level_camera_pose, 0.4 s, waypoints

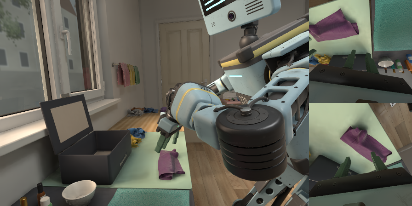R 49 291 837, -24 96 -18, 79 9 -61, 61. L 10 249 636, -40 89 22, -50 -1 -86, 30. Base. Camera 389, -1 14 99, 100 5 0
R512573459476596482579509439061 L502562409460589522450499414030 B500500500

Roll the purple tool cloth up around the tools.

R510575454488599489591506460067 L501561409466592522445499416030
